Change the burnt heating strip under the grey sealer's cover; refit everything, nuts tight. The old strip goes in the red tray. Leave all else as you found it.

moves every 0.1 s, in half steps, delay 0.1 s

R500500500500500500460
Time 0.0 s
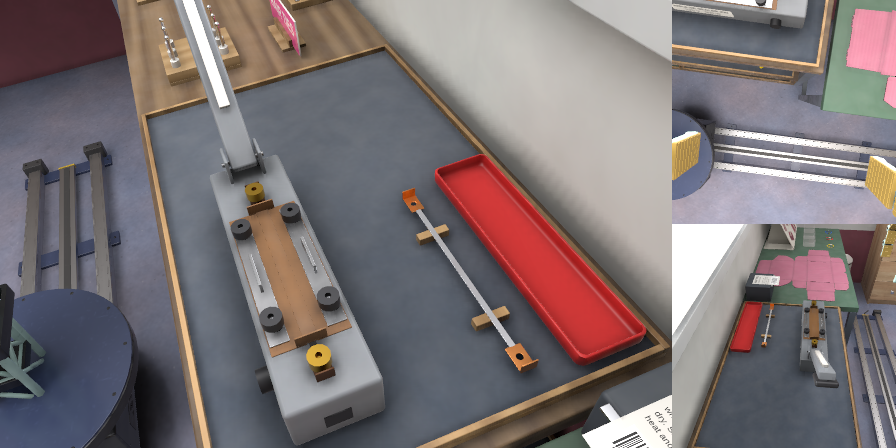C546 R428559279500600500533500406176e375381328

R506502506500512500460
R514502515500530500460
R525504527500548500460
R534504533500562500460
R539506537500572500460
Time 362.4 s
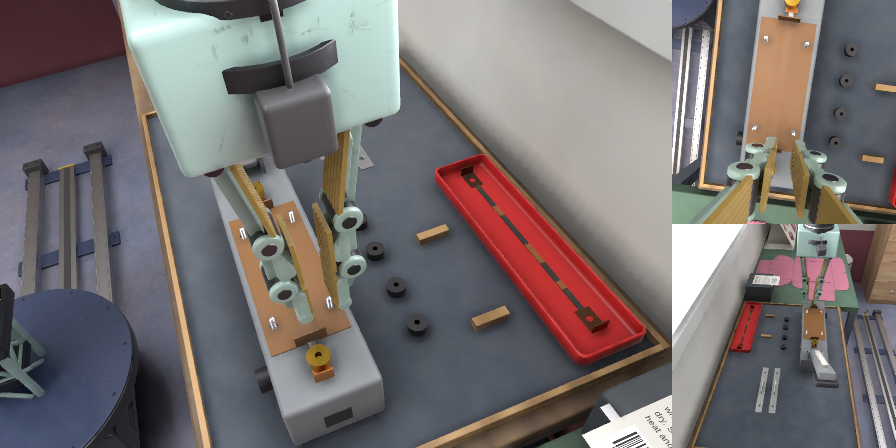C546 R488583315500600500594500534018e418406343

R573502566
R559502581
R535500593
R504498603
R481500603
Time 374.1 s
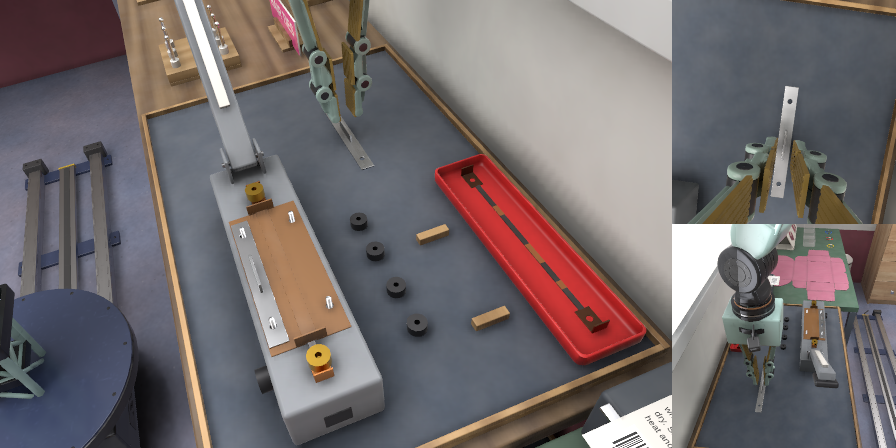C546 R490599400500600500594501534018e432411397

hold
hold
hold
hold
R500516500
R500530500
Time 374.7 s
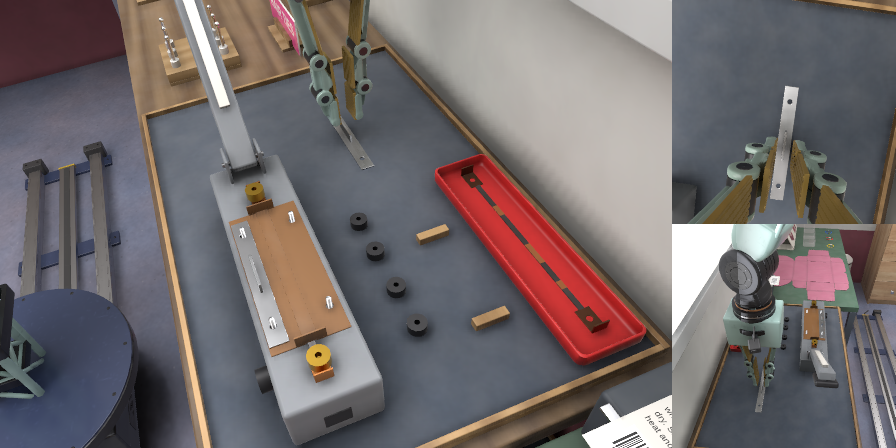C546 R490600400500600500594500534018e433412397

R500534500
R500524500
R500514500
hold
hold
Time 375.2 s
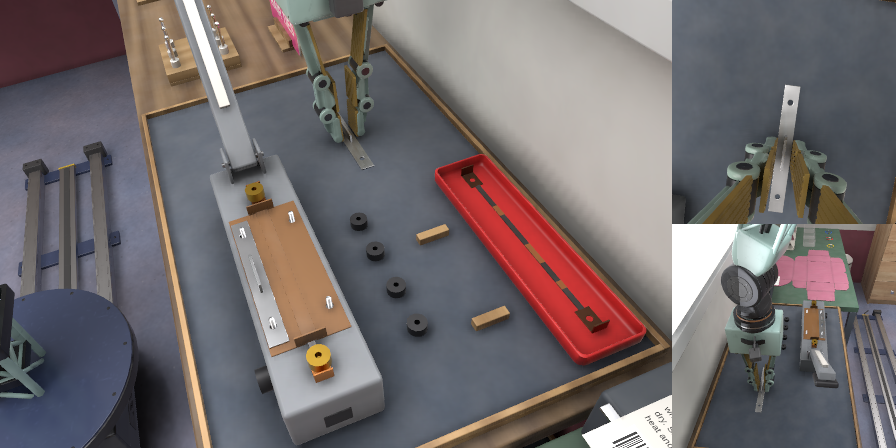C546 R490607400500600500594500534018e437417397

R500498500500500500482
hold
hold
hold
hold
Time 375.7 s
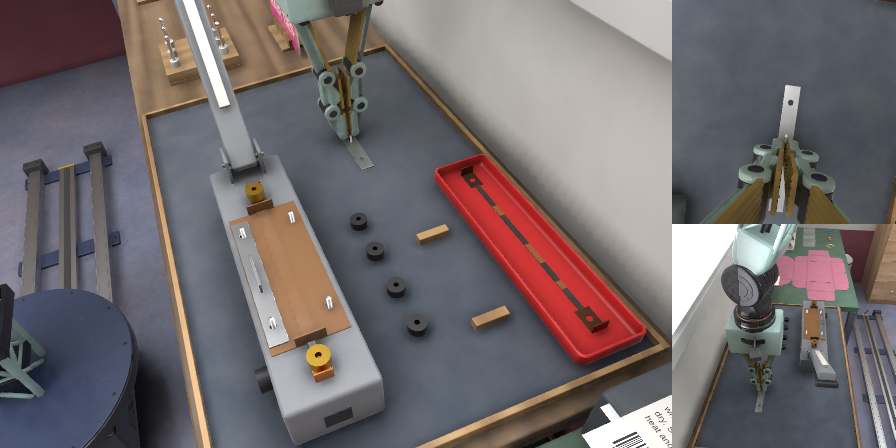C546 R490606400500600500594500534002e437417397

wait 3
R500488500
R500472500
R500450500
R500436500
R501422497
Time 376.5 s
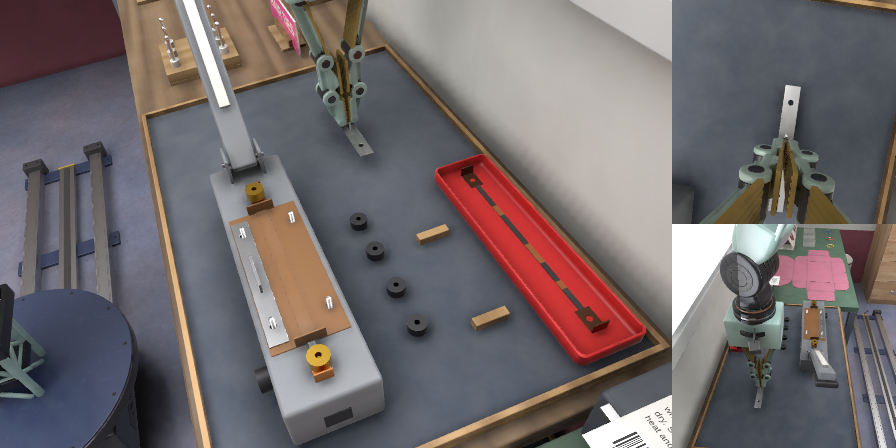C546 R490599400500600500594500534002e433413397

R502418492
R509432473
R516454453
R524480427
R531492409
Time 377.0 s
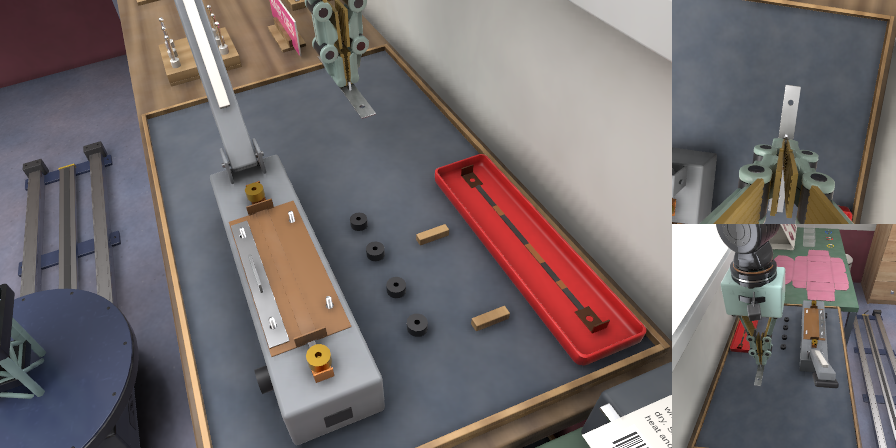C546 R493582393500600500594500534002e424402393

R533500400
R532502399
R534502398
R530500400
R520500399
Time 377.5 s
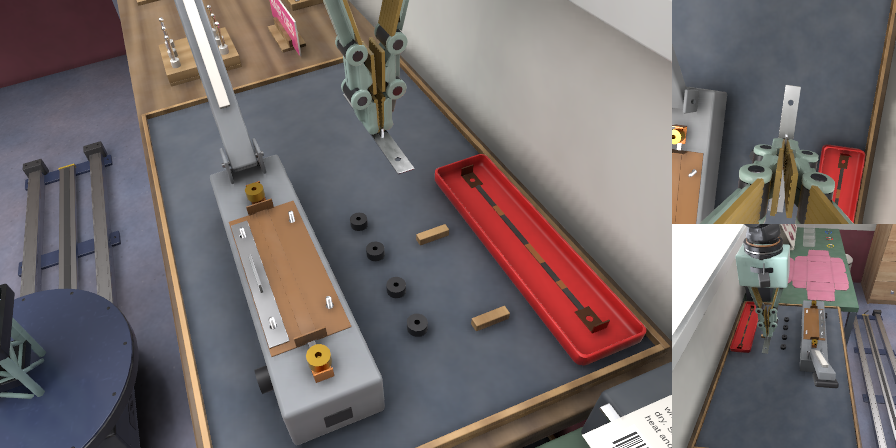C546 R501582367499600501594501534002e427406377

R503500397
R476502402
R452500412
R430500428
R424498441
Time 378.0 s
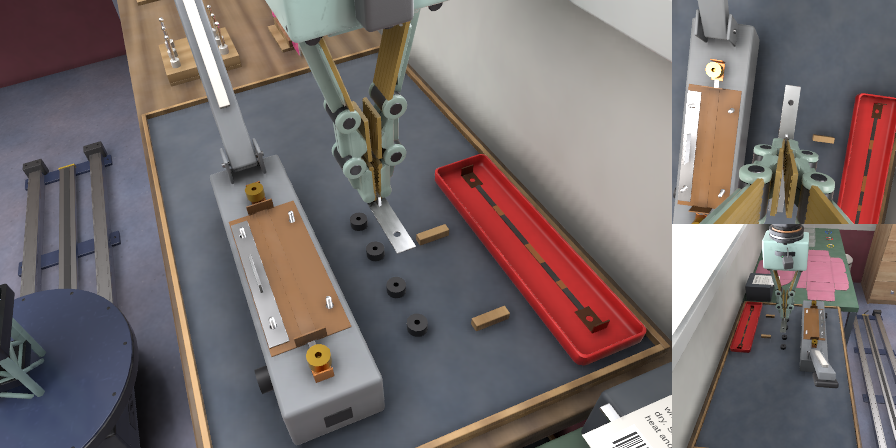C546 R496582342500600501594499534002e425407361

R433498454
R447502467
R467510480
R482516490
R496520498
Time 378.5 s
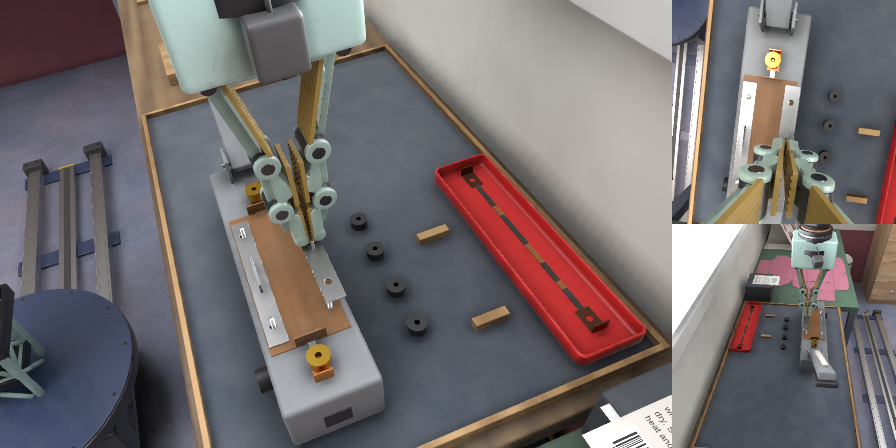C546 R482583333501600500594499534002e418402354

R500518500
R501510502
hold
hold
hold
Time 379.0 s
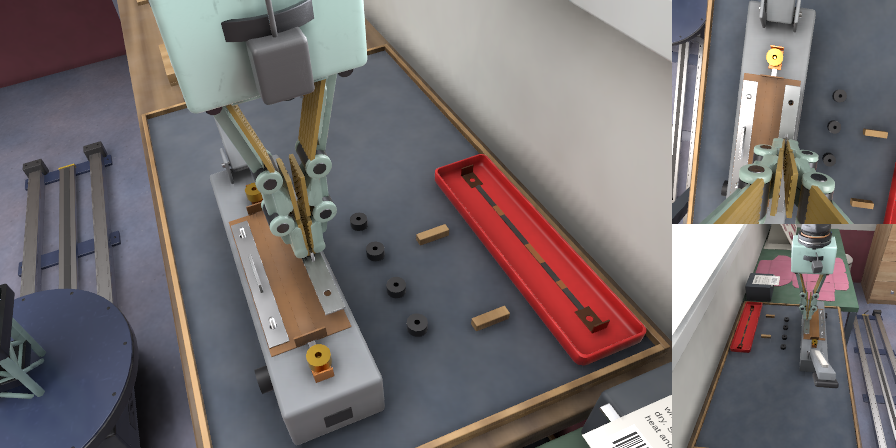C546 R482586332500600500594500534002e420404353

hold
R499502498
R499506498
R500510500
R500510500
R500510500
R500510500
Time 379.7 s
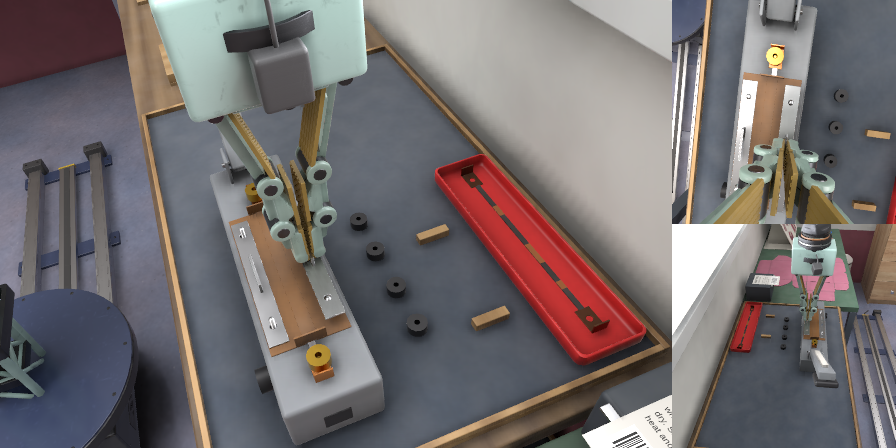C546 R482588332499600500594501534002e420405353

R500510500
R500510500
hold
hold
R500500500
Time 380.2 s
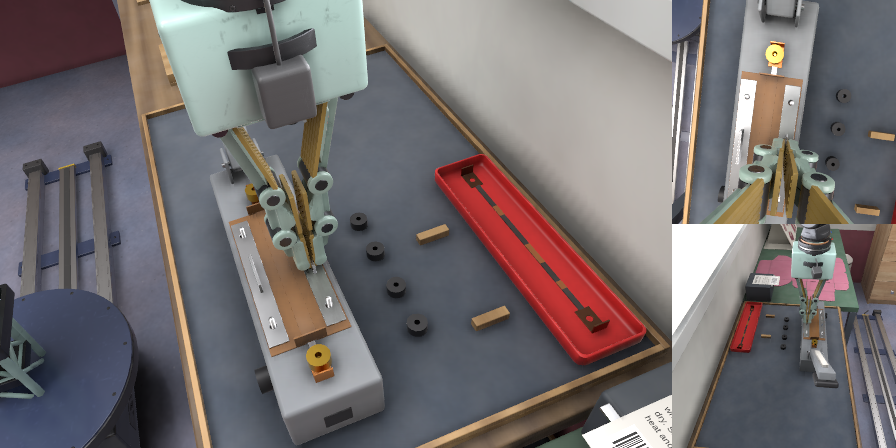C546 R482591332500600500594500534002e422406352

hold
hold
hold
R500500500500500500512
hold
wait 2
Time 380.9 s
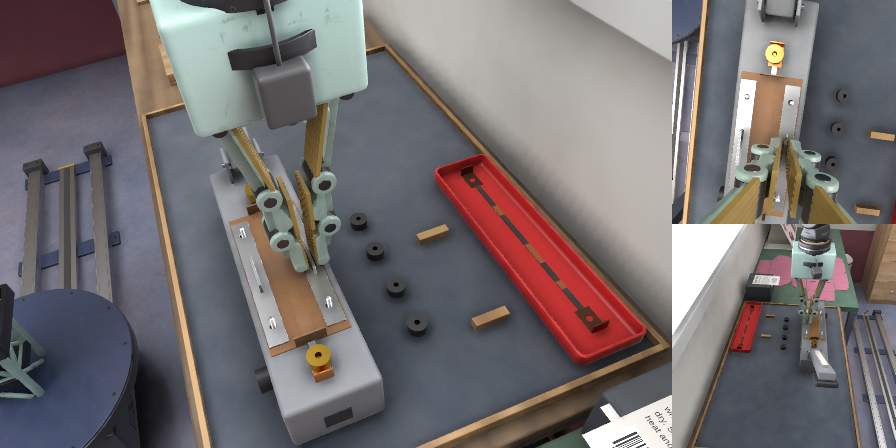C546 R482591332500600500594500534015e422406352

hold
hold
R500488500
R500474500500502500500
R500468500500516500500
R503472498500534500516
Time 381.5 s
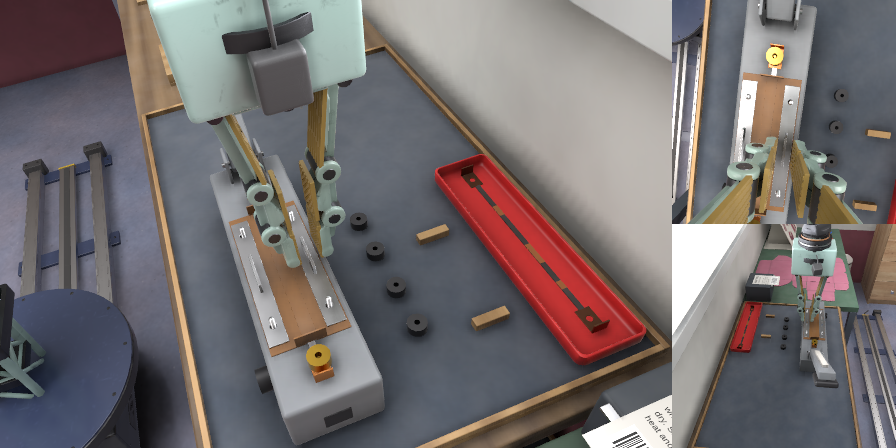C546 R482587332500600500595500532018e420405353

R515482493500554500500
R528486488500570500500
R541494482500576500500
R546498479500578500500
R548502478500580500500
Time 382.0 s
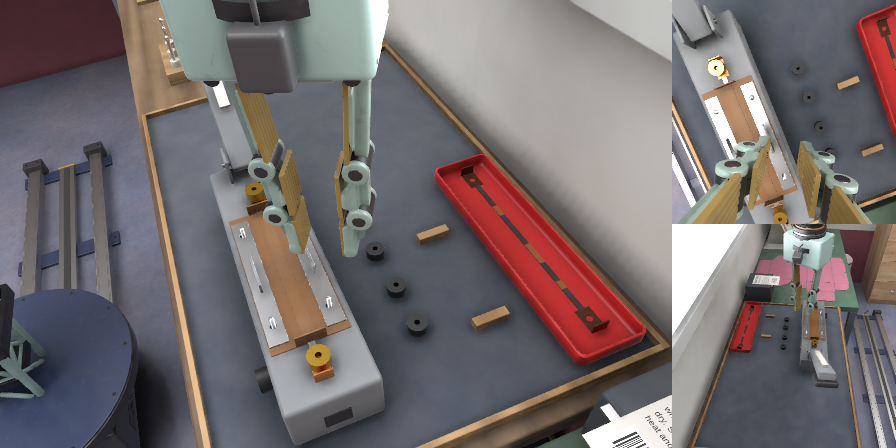C546 R488583329500600500597500476034e420404352

R548502478500580500500
R546500479499580498500
R546502479499580498500
R542506481498580497500
R536514483499580498500
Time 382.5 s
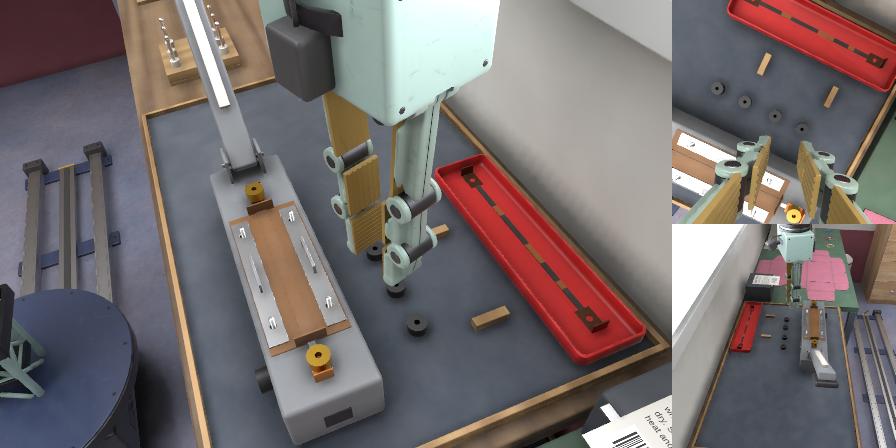C546 R501583323499600500555501416034e425411349

R527524486499580498500
R520532490498580497500
R510542497498580497500
R504546500499578498500
R500544500499568498500
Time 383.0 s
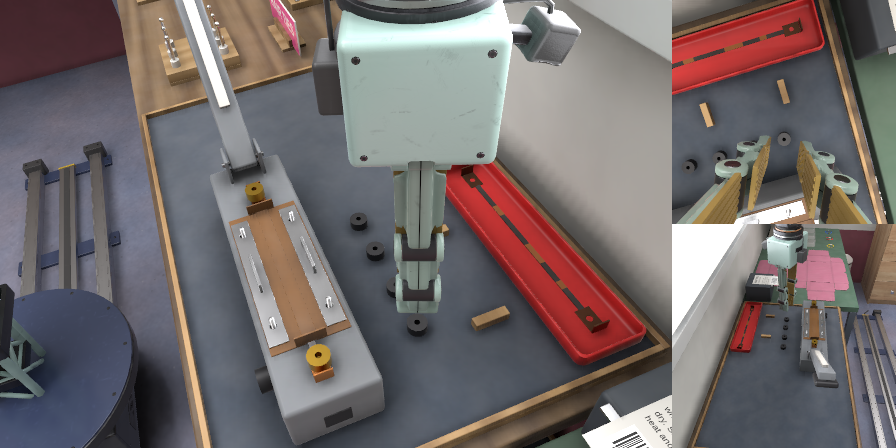C546 R506591321499600500484500401034e431419347

R500538500499556498500
R500526500499534498500
R499520498500514500500
R498512501
hold
